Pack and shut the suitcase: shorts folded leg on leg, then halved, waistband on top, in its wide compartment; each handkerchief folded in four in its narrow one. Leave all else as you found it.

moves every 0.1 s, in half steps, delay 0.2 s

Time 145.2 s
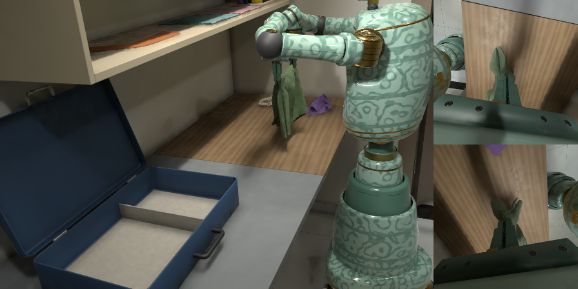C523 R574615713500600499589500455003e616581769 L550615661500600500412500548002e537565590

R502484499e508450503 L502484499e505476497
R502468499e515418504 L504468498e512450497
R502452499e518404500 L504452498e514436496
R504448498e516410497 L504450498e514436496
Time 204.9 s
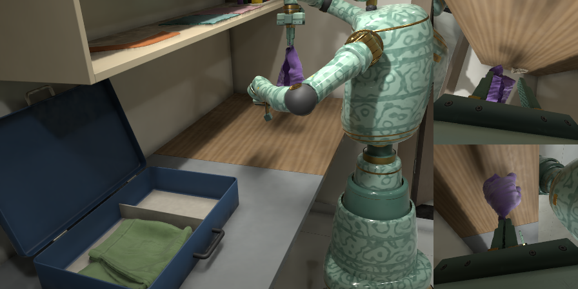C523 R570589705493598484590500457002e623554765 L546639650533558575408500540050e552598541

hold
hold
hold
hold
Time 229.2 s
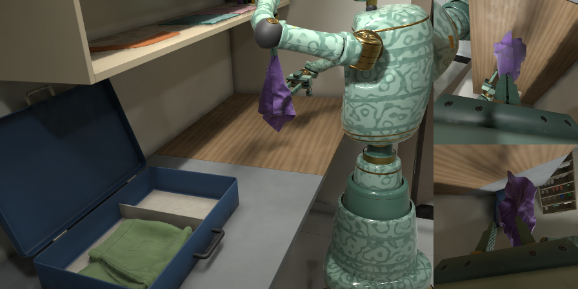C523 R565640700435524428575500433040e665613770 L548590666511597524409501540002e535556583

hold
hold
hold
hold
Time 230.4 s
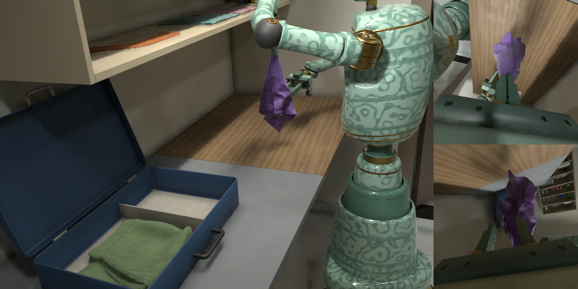C523 R565640700436524428575500434040e665613770 L548590666511597524409501540002e535556583

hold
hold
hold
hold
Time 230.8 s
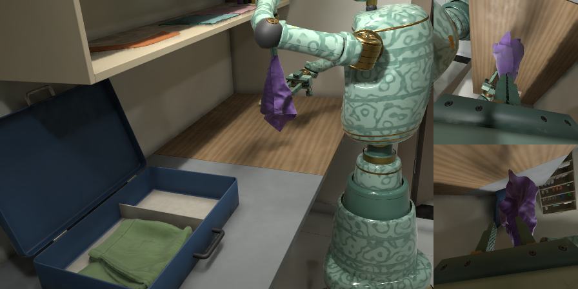C523 R565640700436524428575500434040e665613770 L548590666511597524409501540002e535556583

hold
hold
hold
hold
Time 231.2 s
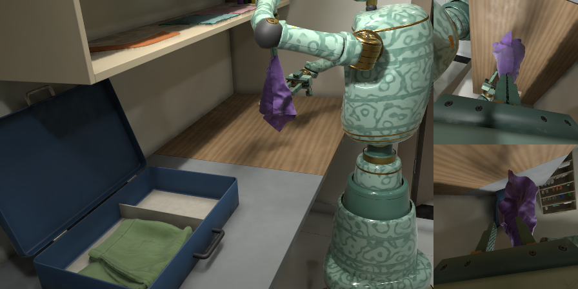C523 R565640700436524428575500434040e665613770 L548590666511597524409501540002e535556583

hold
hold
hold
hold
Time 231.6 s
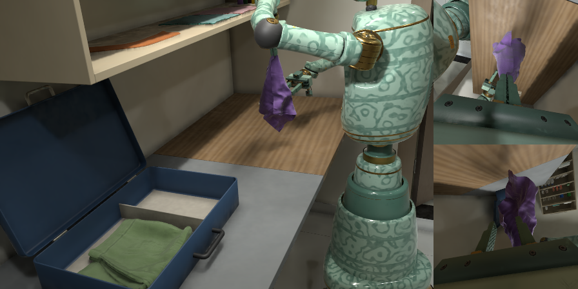C523 R565640700436524428575500434040e665613770 L548590666511597524409501540002e535556583

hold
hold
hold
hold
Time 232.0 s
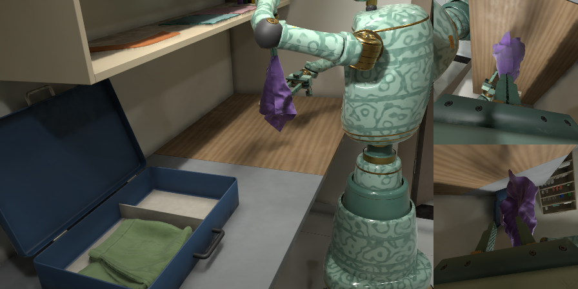C523 R565640700436524428575500434040e665613770 L548590666511597524409501540002e535556583

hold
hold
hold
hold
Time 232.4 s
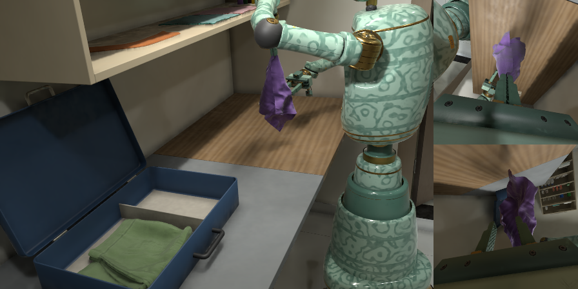C523 R565640700436524428575500434040e665613770 L548590666511597524409501540002e535556583

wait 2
R485496487506504495496
R471492476510506489500e439456520
R465486472512506488500e428452516
R467488472513506490500e438472505
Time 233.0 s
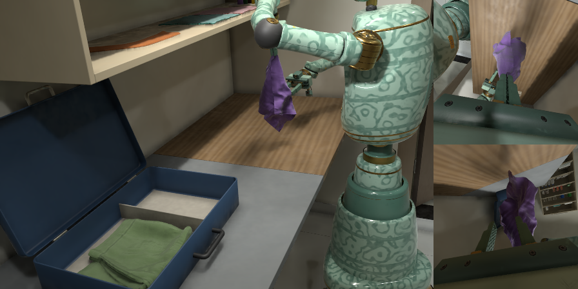C523 R562639698435530430573499432036e659608772 L548590666511597524409501540002e535556583

R467488473513506490500e450502493
R474490482509506491500e465516488
R485494492e483512492
R496498497501502497500e496504497
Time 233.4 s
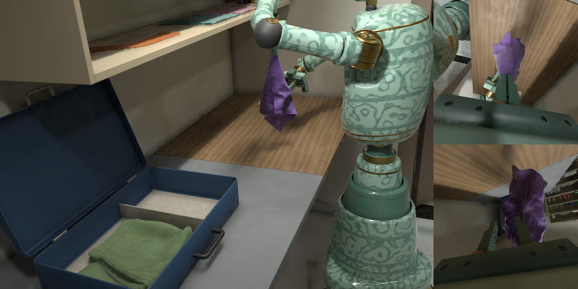C523 R555637693435539435571500429036e648607772 L548590666511597524409501540002e535556583

hold
hold
hold
hold
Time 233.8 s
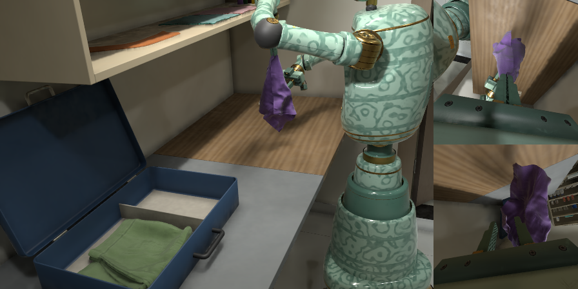C523 R554637692435541436570499428036e647607771 L548590666511597524409501540002e535556583

hold
hold
hold
hold
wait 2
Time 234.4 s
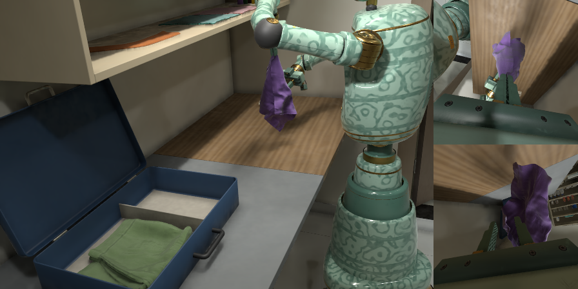C523 R554637692435541436570499428036e647607771 L548590666511597524409501540002e535556583

hold
hold
hold
hold
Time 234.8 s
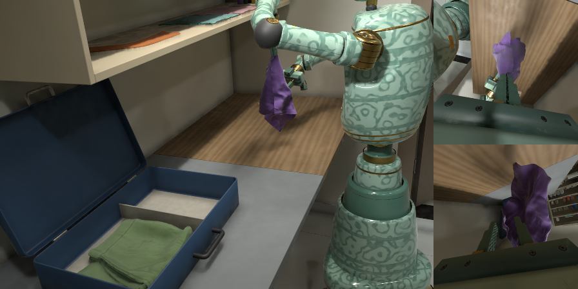C523 R554637692435541436570499428036e647607771 L548590666511597524409501540002e535556583

hold
hold
hold
hold
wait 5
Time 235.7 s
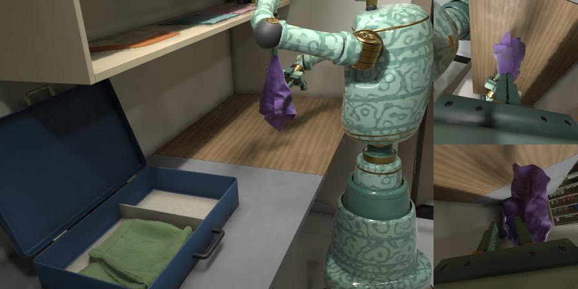C523 R554637692435541436570499428036e647607771 L548590666511597524409501540002e535556583

hold
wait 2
R492504493501500502492
R486508484
R482510480
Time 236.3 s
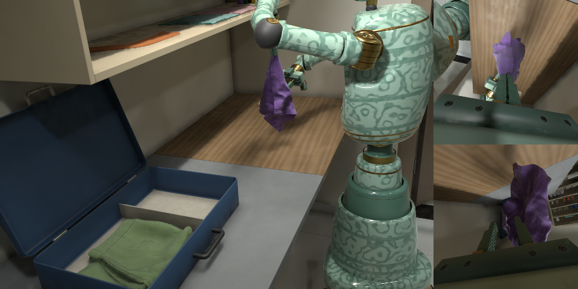C523 R553637692435541436570500428034e647608771 L548590666511597524409501540002e535556583

R482510480
R482510480
R484508481
R490504489
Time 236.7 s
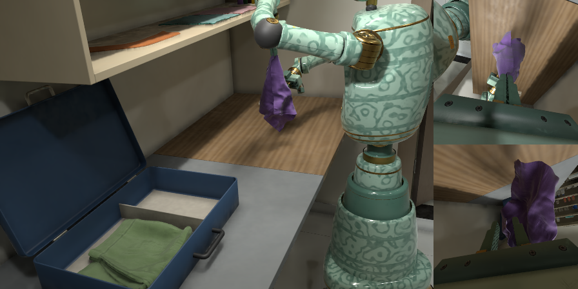C523 R549640688435541436570500428028e642612768 L548590666511597524409501540002e535556583

hold
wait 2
R498500496500500500486
R496500495500500500472
R496500495
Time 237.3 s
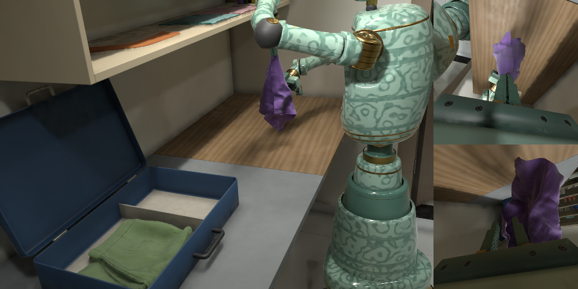C523 R548640686434541436570500428028e640613767 L548590666511597524409501540002e535556583

R499500498
hold
hold
hold
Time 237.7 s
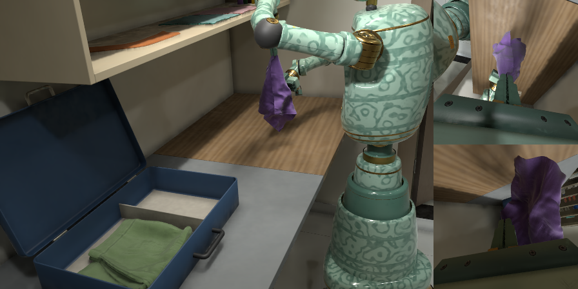C523 R547641686434541436570500428001e640614766 L548590666511597524409501540002e535556583

R507496506505498496500 L502502495
R514492511508496494500 L502506490
R517490512512494492500 L502510486502500499500
R518490514514494491500 L501512484
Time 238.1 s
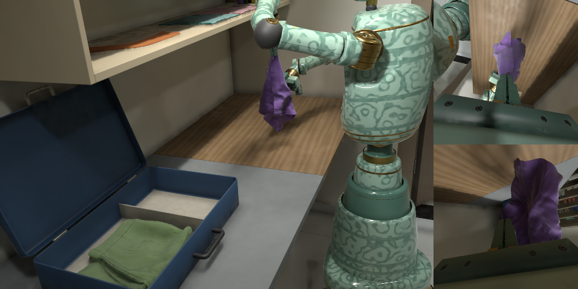C523 R548640687436544437571501429001e640611768 L548590665511596524408501540002e535556582

R520488515515492489500 L502512481503500501500
R524486517516492488500 L503514483504500500500
R526484517518492487500 L505518482
R526482517518490487500 L502520481502500499500
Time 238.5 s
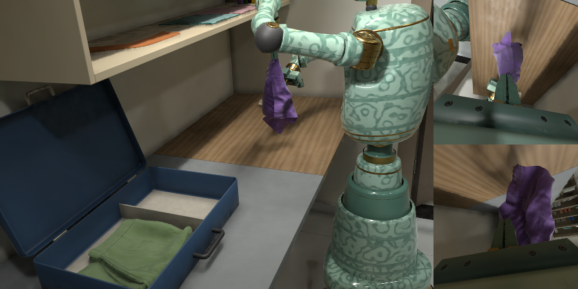C523 R553638690443555439574503433001e639604771 L548593661511596526408500540002e535559577

R526480517520490486500 L502522481501500497500
R526478517520490486500 L505522482504500498500
R527476514520490486500 L506524484
R526476512522490485500 L506524484504502498500
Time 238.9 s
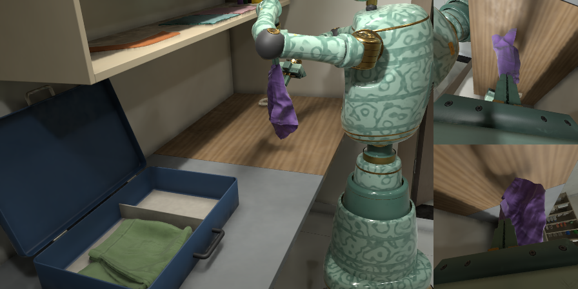C523 R559633694455570445579504439001e638595773 L549599657512595528408500540002e535564572

R526476512522490485500 L505526487
R526476512522488485500 L505526487504500498500
R525476510520488486500 L506526488
R524476509520490486500 L508526489502500499500
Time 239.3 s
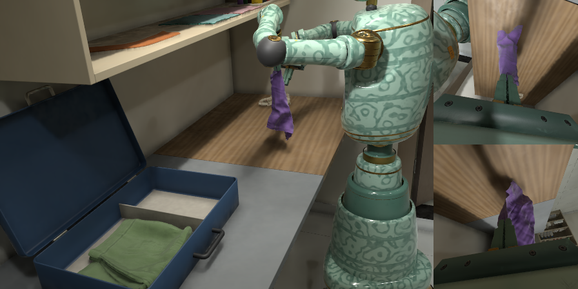C523 R564628697467583455584505446001e635586773 L550605654513594530408500540002e535568568

R521474508520490486500 L507528492504500498500
R520474506520490486500 L506526493
R520476504518492487500 L506524493502500499500
R519478502516492488500 L508524494502500499500
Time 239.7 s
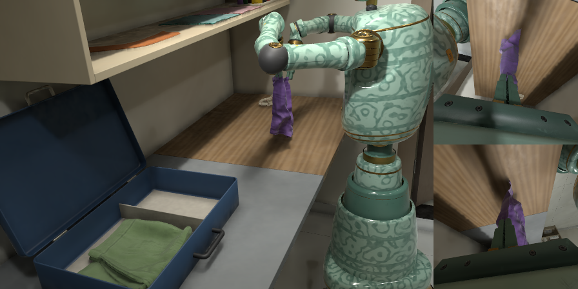C523 R569623699478591465588503453001e630578772 L551611652514594532408500540002e536573565

R517478503515492489500 L507522497
R516480501515492490500 L507520497502500499500
R513482500514494491500 L506518499503500501500
R511486499510496493500 L506514499
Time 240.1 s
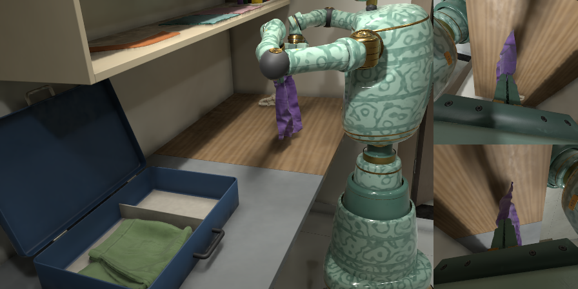C523 R572619699486596474590501457001e626571770 L552615652514593533408500540002e537576563

R507492501505498496500 L504508498502500499500
hold
R502498499
hold
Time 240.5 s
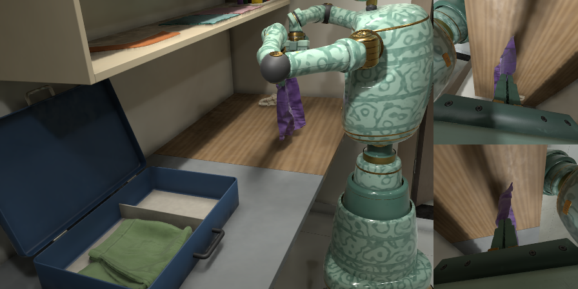C523 R574617699490597478591500459001e624567769 L553617652515593534408500540002e537578562

hold
hold
hold
hold
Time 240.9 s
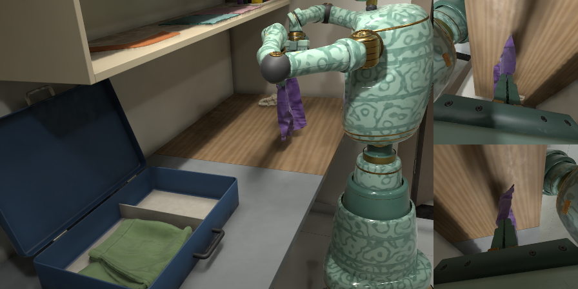C523 R574617699490597478591500459001e624567769 L553617652515593534408500540002e537578562

hold
hold
hold
hold
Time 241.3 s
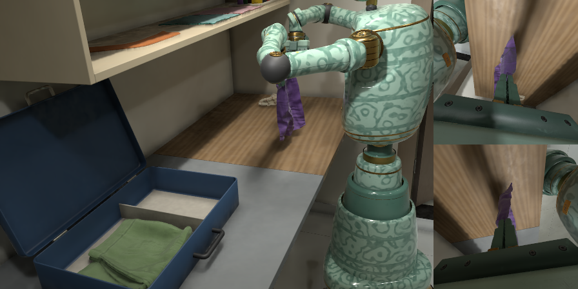C523 R574617699490597478591500459001e624567769 L553617652515593534408500540002e537578562

hold
hold
hold
hold
